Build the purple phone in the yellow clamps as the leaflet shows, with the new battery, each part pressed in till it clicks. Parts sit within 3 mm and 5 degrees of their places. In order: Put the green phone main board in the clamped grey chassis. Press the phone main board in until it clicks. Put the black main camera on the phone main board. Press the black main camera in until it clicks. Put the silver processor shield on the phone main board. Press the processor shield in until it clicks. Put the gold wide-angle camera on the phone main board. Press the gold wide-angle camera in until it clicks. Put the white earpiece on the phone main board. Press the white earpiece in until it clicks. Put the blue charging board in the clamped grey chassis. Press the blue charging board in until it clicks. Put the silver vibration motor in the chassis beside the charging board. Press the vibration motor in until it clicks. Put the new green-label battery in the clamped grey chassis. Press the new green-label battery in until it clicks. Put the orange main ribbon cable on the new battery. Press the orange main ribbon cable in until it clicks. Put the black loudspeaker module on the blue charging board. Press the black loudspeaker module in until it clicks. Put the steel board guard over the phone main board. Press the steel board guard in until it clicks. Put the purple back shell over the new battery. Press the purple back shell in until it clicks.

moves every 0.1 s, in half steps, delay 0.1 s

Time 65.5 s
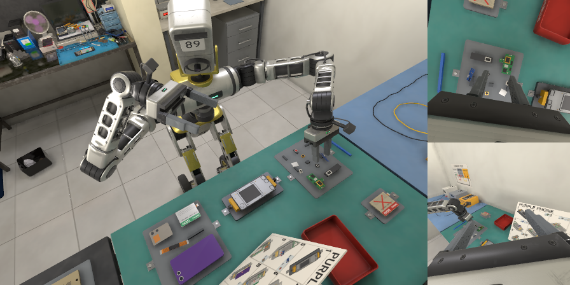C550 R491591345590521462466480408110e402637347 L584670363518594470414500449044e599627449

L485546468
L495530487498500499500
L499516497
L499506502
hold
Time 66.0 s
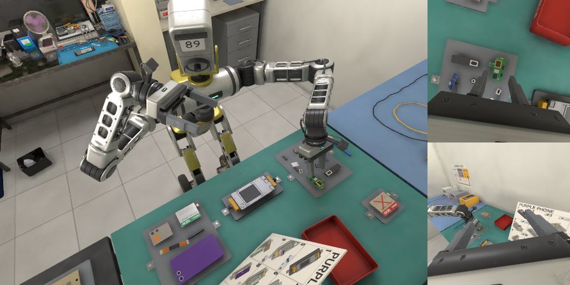C550 R491591345590521462466480408110e402637347 L581679357518593470414500449044e597630441

hold
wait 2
L503510497
L505522493
L505532489e499506493
L505536487
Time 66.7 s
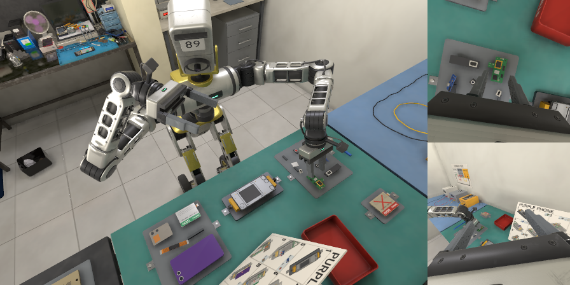C550 R491591345590521462466480408110e402637347 L581681356518593469414500449044e597631440

L507532488
L506528492
L502518494
L502510496
hold
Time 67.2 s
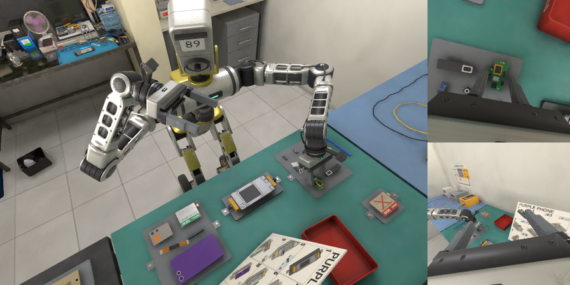C550 R491591345590521462466480408110e402637347 L583689354518593470414500449044e597634438

hold
hold
L500500500498500499483
hold
hold
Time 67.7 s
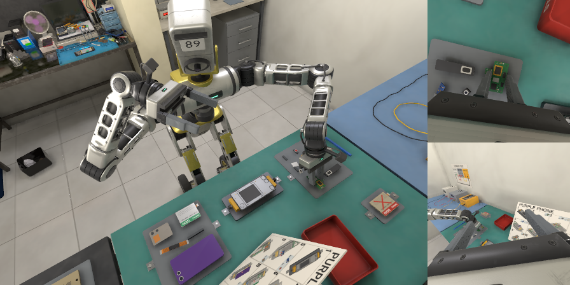C550 R491591345590521462466480408110e402637347 L583689353519593469414500449030e597634438

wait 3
R494512493503504503500 L500488500
R488526482505508509500 L496474500
R475550461512516518500 L476452496
R463574443519526527500 L448442494
R454586433524530532500 L417454491
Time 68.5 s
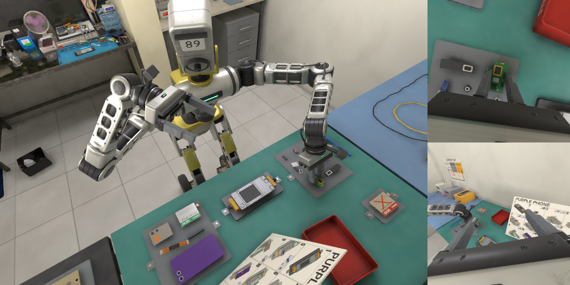C550 R488597341585530457461482410110e399638348 L581684353518593469414500449030e596632438

R451588430526532530500 L392474488502500501500
R449590431529534529500 L381490485e456472438
R448588433531534530500 L378498486e451476436
R450586434532532528500 L382502488
R451586436533532525500 L388506488
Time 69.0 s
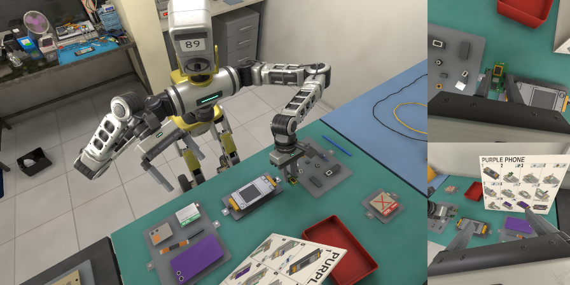C550 R476619324560560448442489420110e394640351 L555677350519593469414500449030e586625424

R448586437534534523500 L415512491
R450584438535534521500 L446518495
R455584442535530519500 L476518496
R459582448532528516500e505498498 L492512499e497502497
R470578464523520512500e495500502 Le498500499
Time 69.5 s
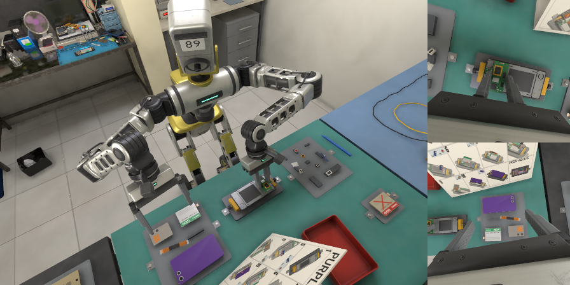C550 R462643306529586459421498439110e395643350 L532680348518593470414500449030e576625412

R482570480512512507500 L500500500
R492552492506506502500
R499528497
R500510500
hold
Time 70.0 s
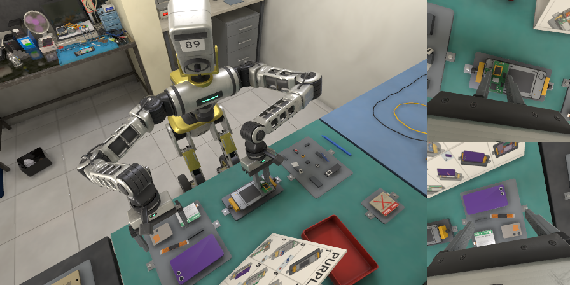C550 R456662299517594470413500450110e394645351 L532681348518593469414500449030e576625412

hold
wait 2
L502502501
L502506501
L502510501
L502512501
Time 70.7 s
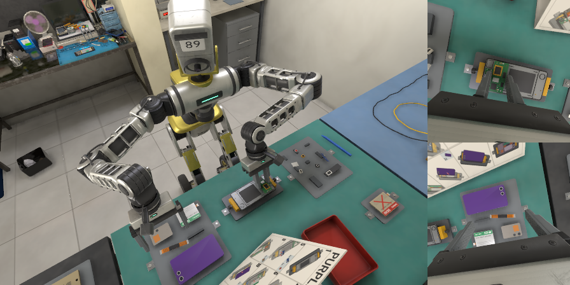C550 R456662299517594470413500450110e394645351 L532682348518593469414500449030e576625412

L500510500
L500508500
hold
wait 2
L497500501
hold
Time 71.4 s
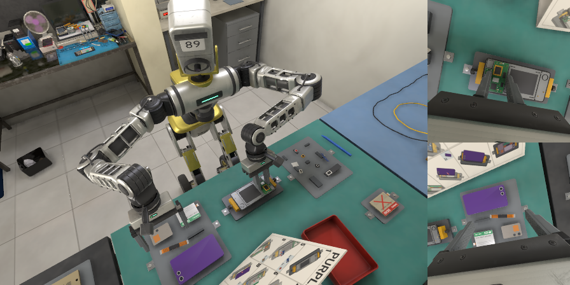C550 R456662299517594470413500450110e394645351 L532683348518593469414500449030e576626412

hold
L500502500
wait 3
L500502500500502500510
L500502500500502500507
hold
hold
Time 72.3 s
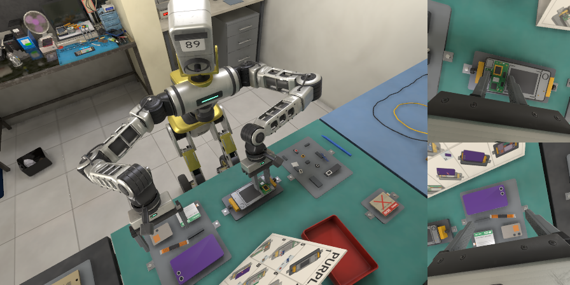C550 R456662299517594470413500450110e394645351 L532684348518593469414500450037e576626412

L500496500
L500492500
L501490498
hold
hold
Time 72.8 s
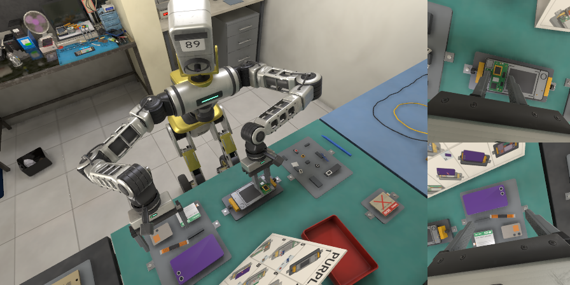C550 R456662299517594470413500450110e394645351 L532682348518593469414500450037e576626412

hold
L504502495500500500462
L508504490
L506506492
L502506496
L500512500
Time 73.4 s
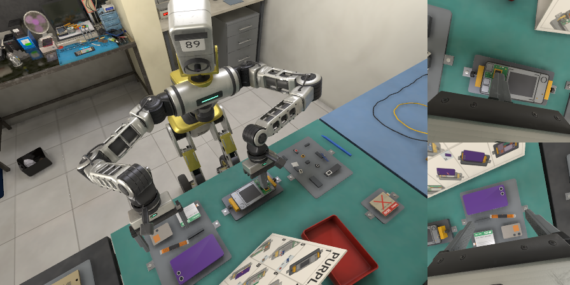C550 R456662299517594470413500450110e394645351 L533683347518593469414500450000e576626412

L500518500
L500524500
L500528500
L500528500
L500526500
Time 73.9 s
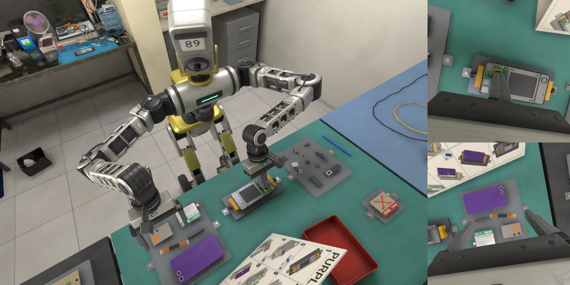C550 R456662299518594470413500450110e394645351 L533684347518593468414499449000e576627412

L500512500
R501502498 L500498500
L498494499
L498494499500500500500
hold
hold
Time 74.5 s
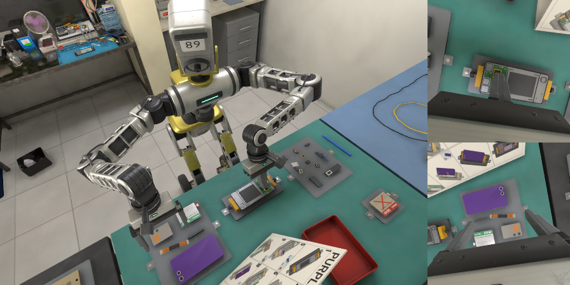C550 R456662299517594470413500450110e393646351 L533683347518593469414500450000e576627412

L502490501500500500525
L506478502
L523466512500506500500
L547462522500516500500
L574474535500524500500
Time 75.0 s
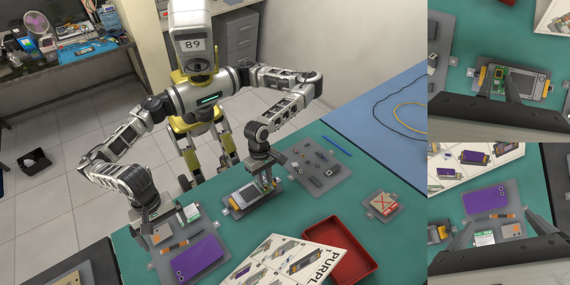C550 R456662299517594470413500450110e393645351 L535678348518593469413500451025e578625414

L596492546502530501500
L605500550502532501500
L607502551502532501500e560520605
L607502551502534501500e548520604
L607500551501534498500
